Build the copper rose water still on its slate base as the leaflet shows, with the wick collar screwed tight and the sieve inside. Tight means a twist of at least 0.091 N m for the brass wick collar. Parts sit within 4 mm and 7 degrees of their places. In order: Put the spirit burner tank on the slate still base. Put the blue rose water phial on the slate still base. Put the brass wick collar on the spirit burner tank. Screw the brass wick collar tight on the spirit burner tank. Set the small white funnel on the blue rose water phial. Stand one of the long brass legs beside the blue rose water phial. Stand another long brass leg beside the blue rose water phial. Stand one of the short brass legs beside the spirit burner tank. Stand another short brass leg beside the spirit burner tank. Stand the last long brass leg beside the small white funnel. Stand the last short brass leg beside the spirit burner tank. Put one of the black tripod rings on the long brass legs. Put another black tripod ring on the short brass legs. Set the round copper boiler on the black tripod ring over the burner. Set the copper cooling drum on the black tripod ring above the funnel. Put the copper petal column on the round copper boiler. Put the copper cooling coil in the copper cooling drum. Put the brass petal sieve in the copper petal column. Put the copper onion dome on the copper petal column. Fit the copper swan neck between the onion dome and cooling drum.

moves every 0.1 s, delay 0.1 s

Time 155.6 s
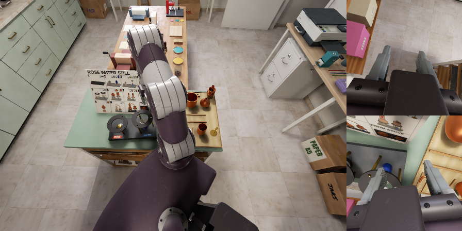C560 R474677381499600499594501535074e488563343 L361660209429571499498500600052e415552209 E445560

R544503529501515499500
R543507529501514499500
R543510528501514499500
R543514528501513499500
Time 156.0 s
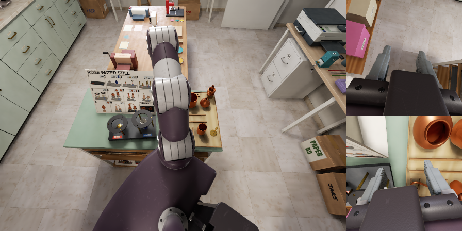C560 R490679392499600500599501516074e495566348 L361660209429571499498500600052e415552209 E445560

R540516526501511499500
R532515520501508499500
R522512514501506499500
R511506507
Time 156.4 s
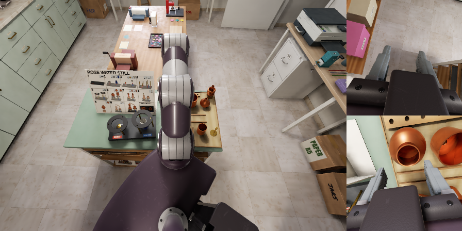C560 R504686402500600500600500502074e505575355 L361660208429571499498500600052e414552209 E445560

R504501502
hold
R500499499500500500500
hold
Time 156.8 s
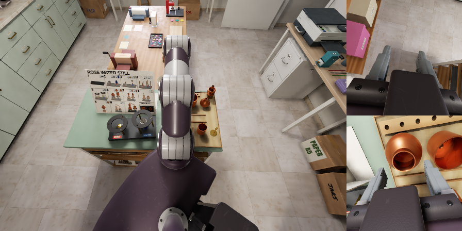C560 R506687404500600500600500500074e506578357 L361660209429571499498500600052e415552209 E445560

hold
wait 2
R500498498
R500498497
hold
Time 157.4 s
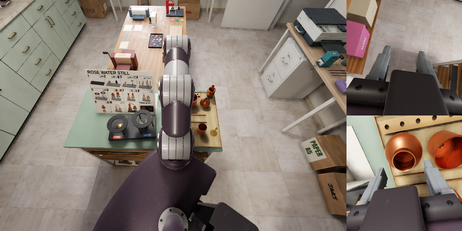C560 R506687404500600500600500500074e506578357 L361660209429571499498500600052e415552209 E445560

hold
hold
R500508499
R500518499500501500500
R500522500
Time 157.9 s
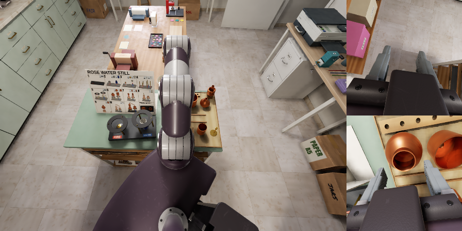C560 R506688403500600500600500500074e506579357 L361660209429571499498500600052e415552209 E445560

R500522500
R500518499501500500500
R500513499
R500506499
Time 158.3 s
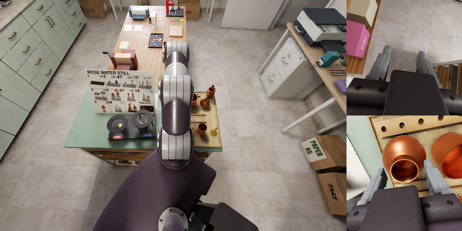C560 R506698403500600500600500499074e506586360 L361660208429571499498500600052e415552209 E445560

hold
hold
hold
R500499499500500500460
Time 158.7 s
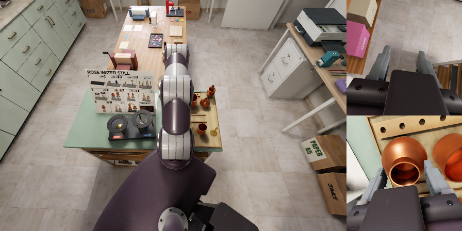C560 R506700404500600500600500499074e506588360 L361660209429571499498500600052e415552209 E445560

R500499499500500500460
R501499499500500500460
R501498499501500500490
R500498499501500500490
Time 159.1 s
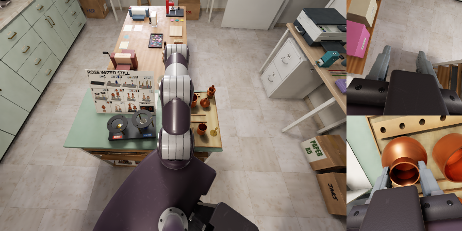C560 R506700404500600500600500499053e506588360 L361660209429571499498500600052e415552209 E445560

R500499499500500500490
hold
hold
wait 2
R499485498
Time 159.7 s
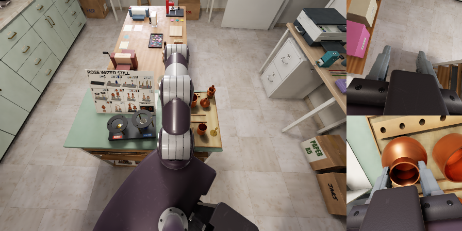C560 R506700404500600500600500499054e506588360 L361660209429571499498500600052e415552209 E445560

R496471495500499500500
R489461487500497500500
R481458477500495500500
R476457472500494500500
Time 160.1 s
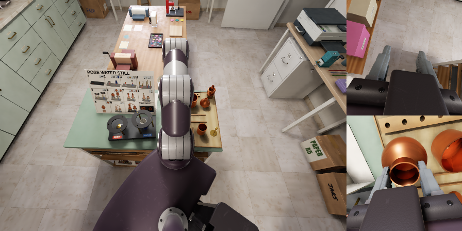C560 R504691401500600501600500501054e504579356 L361660208429571499498500600052e414552209 E445560

R474459470500493500500
R473463469499491500500
R472465469499490501500
R468470468499489501500
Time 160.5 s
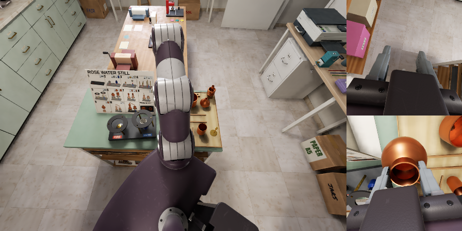C560 R493674389501600501599499512054e499562345 L361660209429571499498500600052e415552209 E445560

R464476467499488500500
R460482467499486500500
R458487467500484500500
R456491469500483501500
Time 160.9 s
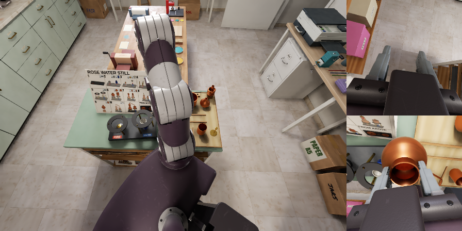C560 R477664376500600501595499530054e491552333 L361660209429571499498500600052e415552209 E445560

R455493471499483501500
R454495473499483501500
R453497475500483501500
R452499477500483500500
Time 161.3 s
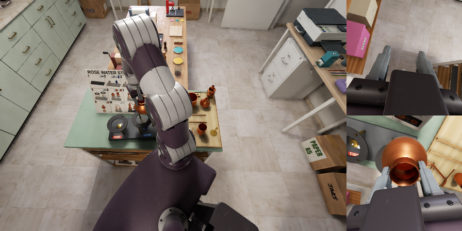C560 R458661363500600501585499553054e482550325 L361660209429571499498500600052e415552209 E445560

R450501479499483500500
R449505482499484501500
R451510484500486501500
R455518486500489501500
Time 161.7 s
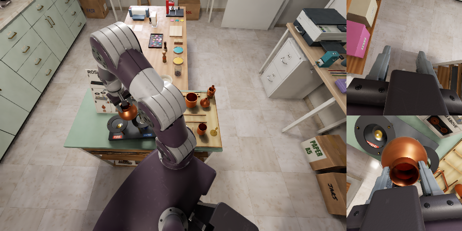C560 R437662354501600500569499572054e470553322 L361660209429571499498500600052e415552210 E445560

R459525489500490501500
R469526493500493501500
R481521495500496501500
R492511498
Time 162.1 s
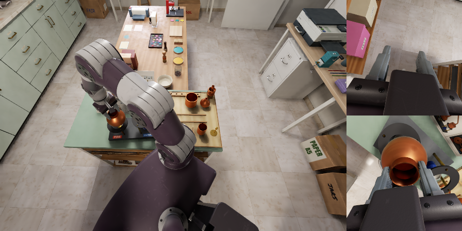C560 R420672349501600500558499581054e458563322 L361660209429571499498500600052e415552209 E445560

R499503499
hold
hold
R500498500
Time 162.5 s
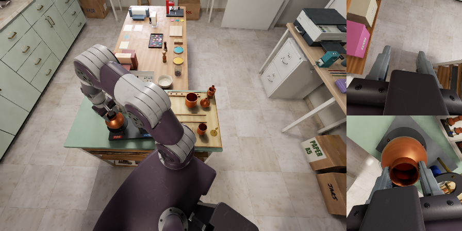C560 R417676348500600500557500582054e456566323 L361660209429571499498500600052e415552209 E445560

hold
hold
R501498501
hold
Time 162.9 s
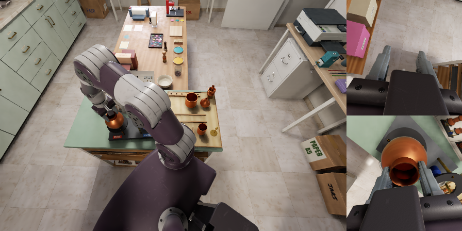C560 R417676348500600500557500582054e456566323 L361660209429571499498500600052e415552209 E445560

hold
hold
R501503499
R502507499
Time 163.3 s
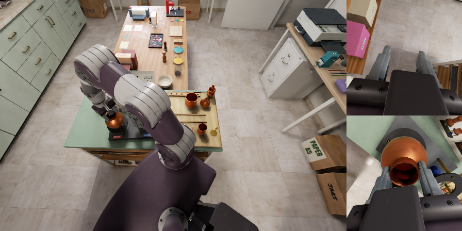C560 R417676349500600500557500582054e456566323 L361660209429571499498500600052e415552209 E445560

R502508499
R501507500
R501507500
R501506500
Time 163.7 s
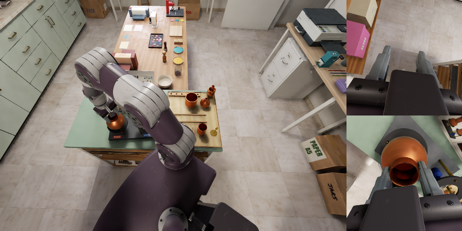C560 R417680349500600500557500582054e454568324 L361660209429571499498500600052e415552209 E445560

hold
hold
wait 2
R502500499
hold
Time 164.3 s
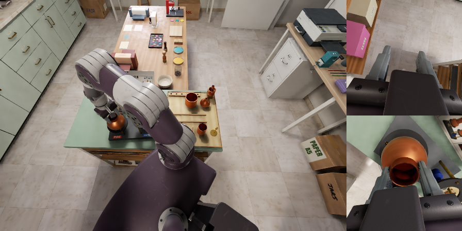C560 R417681349500600500557500582054e454570324 L361660209429571499498500600052e415552209 E445560

hold
hold
R502501500500500500514
hold
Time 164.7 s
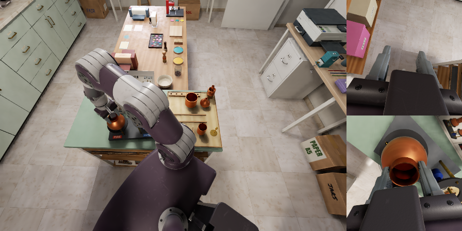C560 R417681349500600500557500582054e454570324 L361660209429571499498500600052e415552209 E445560

hold
hold
hold
hold
R502486500
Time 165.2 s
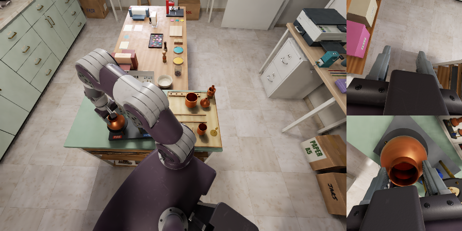C560 R418682349500600500557500582068e454570324 L361660209429571499498500600052e415552209 E445560

R506474502500501501500
R521473508500505500500
R536479515500509500500
R545488519500512500500
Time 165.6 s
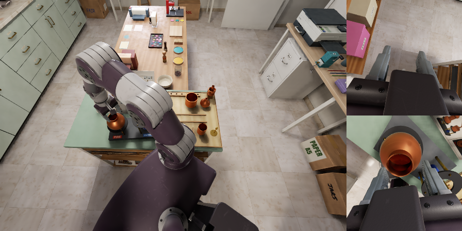C560 R422674350499600501560500580068e459563323 L361660209429571499498500600052e415552210 E445560

R549496521500514500526
R550502521500514499500
R549506521500515499500
R549507520500516499500
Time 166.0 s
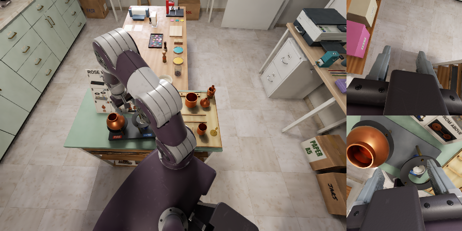C560 R441671359499600500574501567094e470558328 L361660209429571499498500600052e415552209 E445560

R549507520500516499500
R550508521500516499500
R549508521501516499500
R549508520501516499500
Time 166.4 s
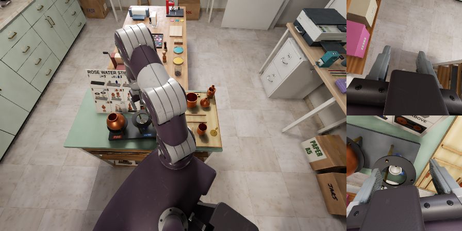C560 R464675370499600500589501545094e484559337 L361660209429571499498500600052e415552209 E445560

R549509520500516500500
R550510521500516500500
R549510521501516499500
R548510520501516499500
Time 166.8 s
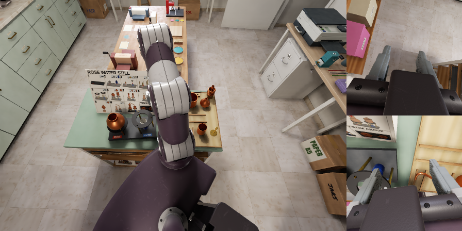C560 R483679378498600500597502525094e493562343 L361660209429571499498500600052e415552209 E445560

R549510520500515499500
R549510521500514499500
R549510521501514499500
R548511520501514499500
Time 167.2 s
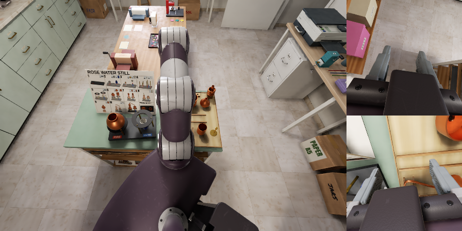C560 R503683387498600500600502503094e505568349 L361660209429571499498500600052e415552209 E445560

R549511520501513499500
R548510520501512499500
R545509519501510499500
R535507515501508499500
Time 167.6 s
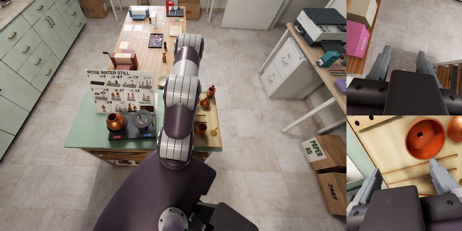C560 R523688396499600500599501484094e517575354 L361660209429571499498500600052e415552209 E445560

R524505510501505499500
R512502504500503499500
R504500501
hold
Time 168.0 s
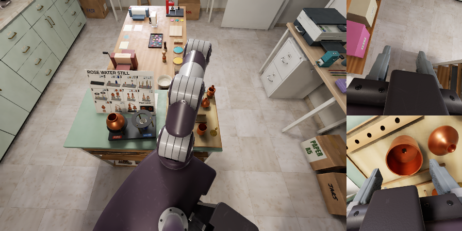C560 R534691401499600500597501476094e523581356 L361660209429571499498500600052e414552209 E445560

hold
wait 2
R499498499
hold
hold
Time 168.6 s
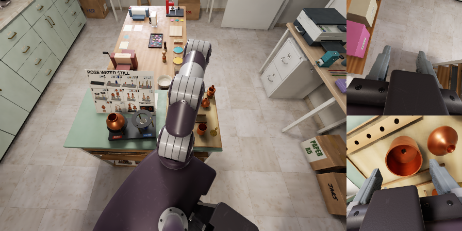C560 R534691401499600500597501475094e523581356 L361660209429571499498500600052e414552209 E445560

hold
R499509499
R499520499
R500526499501500499500
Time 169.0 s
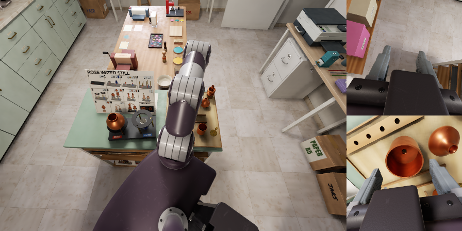C560 R534693401499600500597501475094e523582357 L361660209429571499498500600052e414552209 E445560

R500526499
R500521499
R500515499
R500507499
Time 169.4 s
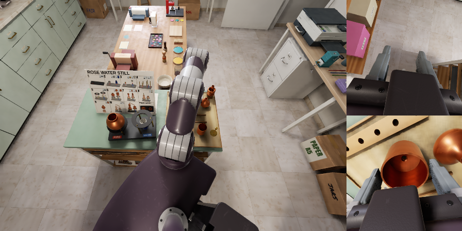C560 R534704401500600501597500475094e524591359 L361660209429571499498500600052e414552209 E445560

hold
hold
R500498499500500500460
R500499499500500500460
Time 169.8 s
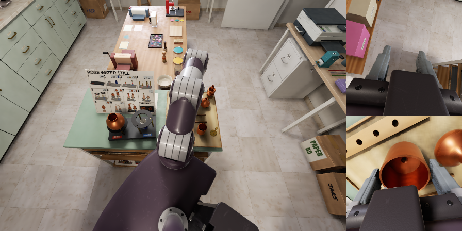C560 R534705401500600501597500475088e524592359 L361660209429571499498500600052e414552209 E445560

R499500498500500500460
R499500499500500500490
R500500499500500500490
R500500499500500500490
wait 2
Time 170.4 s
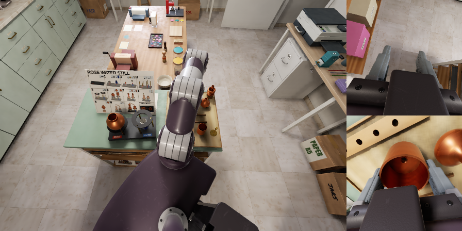C560 R534705401501600501597500475083e524592359 L361660209429571499498500600052e414552209 E445560

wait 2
R497487498
R493474495500498500500
R481468487500496500500
R468469477500493500500
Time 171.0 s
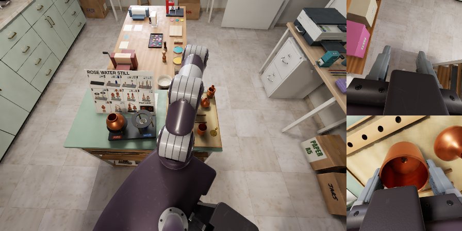C560 R531699399501600501597500477083e522587357 L361660208429571499498500600052e414552209 E445560

R461472474500491500500
R458474473499490501500
R458476473499489501500
R459476473499489501500
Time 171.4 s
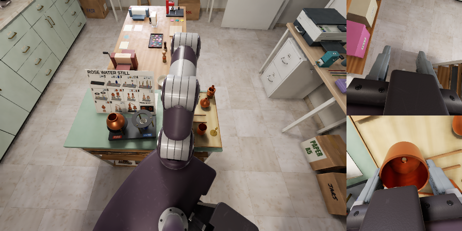C560 R515687389501600502600499490083e513573352 L361660209429571499498500600052e415552209 E445560

R459475473499488500500
R459476472499487500500
R459476472500486501500
R459476473500486501500
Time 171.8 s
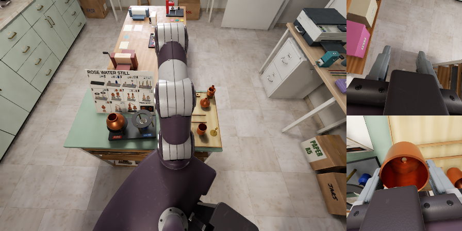C560 R497678377501600501600499509083e502561343 L361660209429571499498500600052e415552209 E445560

R458477473499485501500
R458480472499483501500
R457485471499482500500
R456491471499482500500
